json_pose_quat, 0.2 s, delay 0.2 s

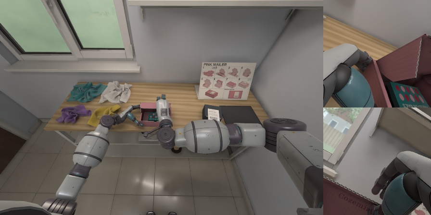R 633 20 963, 80 8 -60, 60 -1 80, 25, tips 21 31 154, 29 76 155, 6 76 155. L 663 149 798, 2 -89 -46, -100 -2 0, 119, tips 21 20 147, 30 -137 150, 6 -131 154. Base. Head 1 50. Camera 142 2 1514, 64 1 -77, 2 -100 0
{"right": {"position": [0.633, 0.020, 0.963], "rotation": [0.288, 0.623, 0.640, 0.343], "gripper": 0.025, "thumb": [0.021, 0.031, 0.154], "index": [0.029, 0.076, 0.155], "middle": [0.006, 0.076, 0.155]}, "left": {"position": [0.663, 0.149, 0.798], "rotation": [0.363, 0.611, -0.598, 0.371], "gripper": 0.119, "thumb": [0.021, 0.020, 0.147], "index": [0.030, -0.137, 0.150], "middle": [0.006, -0.131, 0.154]}, "base": [0.000, 0.000, 0.000], "head": [0.019, 0.872]}

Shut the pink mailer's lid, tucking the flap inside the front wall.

{"right": {"position": [0.636, 0.019, 0.964], "rotation": [0.287, 0.621, 0.643, 0.345], "gripper": 0.017, "thumb": [0.021, 0.031, 0.153], "index": [0.029, 0.067, 0.155], "middle": [0.006, 0.068, 0.155]}, "left": {"position": [0.663, 0.148, 0.797], "rotation": [0.362, 0.612, -0.598, 0.370], "gripper": 0.118, "thumb": [0.020, 0.012, 0.149], "index": [0.030, -0.124, 0.154], "middle": [0.005, -0.123, 0.155]}}
